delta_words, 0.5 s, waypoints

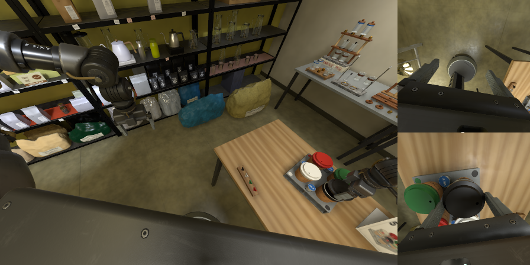R 640 620 157, 0 100 0, -77 0 -64, 94. L -265 465 371, 0 100 0, 95 0 30, 110. Base. Camera 777, 0 80 61, 100 0 0

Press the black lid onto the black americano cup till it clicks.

R left 1 down 26 away 1 tipaway 0 close 13 L right 0 B500500500
